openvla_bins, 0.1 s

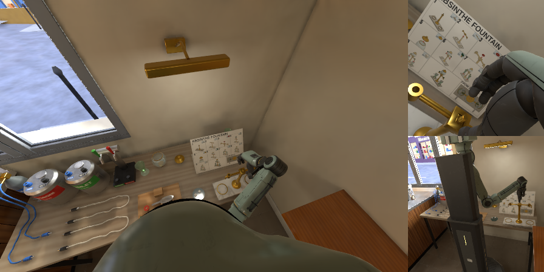R 243 186 815, 1 64 77, -31 -73 61, 50, tips 20 22 149, 31 91 150, 8 91 150, -13 48 80. Base. Head -18 50. Camera 1042, 0 -64 -77

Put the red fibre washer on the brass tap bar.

128 128 128 128 128 128 111 128 128 128 128 128 128 128 128 128 128 128 128 128 128 128 128 128
